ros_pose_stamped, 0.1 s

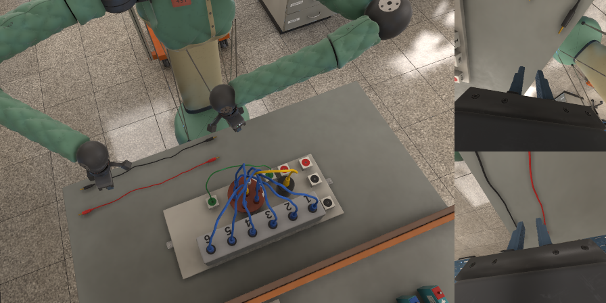R 576 -504 953, 0 -18 -98, 100 -2 0, 24. L 541 -5 969, -4 18 -98, -98 -22 0, 24. Base. Camera 1082 -183 1952, -42 10 -90, 35 93 -6
right_pose: {position: {x: 0.5763, y: -0.5044, z: 0.9525}, orientation: {x: 0.710, y: 0.699, z: -0.063, w: 0.062}}
right_gripper: {position: 0.0242}
left_pose: {position: {x: 0.5406, y: -0.0054, z: 0.9691}, orientation: {x: -0.777, y: 0.622, z: 0.073, w: 0.058}}
left_gripper: {position: 0.0240}
base: {forward: 0.0000, left: 0.0000, turn_left: 0.000}

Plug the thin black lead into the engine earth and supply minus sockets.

right_pose: {position: {x: 0.5520, y: -0.5449, z: 0.9490}, orientation: {x: 0.699, y: 0.694, z: -0.123, w: 0.121}}
left_pose: {position: {x: 0.5294, y: -0.0457, z: 0.9593}, orientation: {x: -0.752, y: 0.636, z: 0.134, w: 0.111}}
